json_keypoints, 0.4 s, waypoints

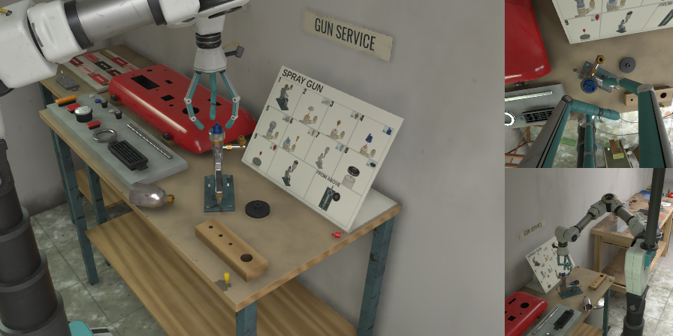R 537 -94 195, 2 -2 -100, -63 -78 0, 74, tips 0 53 154, 33 19 199, -33 19 199. Base. Camera -129 -1076 814, 53 65 -54, 78 -63 0
{"arm": {"points": [534.5, -91.1, 314.7, 566.5, -57.4, 194.6, 508.0, -130.5, 195.0], "thumb": [0.0, 53.1, 154.2], "index": [33.2, 19.1, 199.5], "middle": [-33.2, 19.1, 199.4]}, "base": [0.0, 0.0, 0.000]}

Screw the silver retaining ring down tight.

{"arm": {"points": [539.5, -95.3, 327.5, 565.0, -55.4, 207.6, 514.6, -135.1, 207.5], "thumb": [0.0, 53.2, 154.1], "index": [33.1, 19.4, 199.4], "middle": [-33.1, 18.6, 199.3]}}
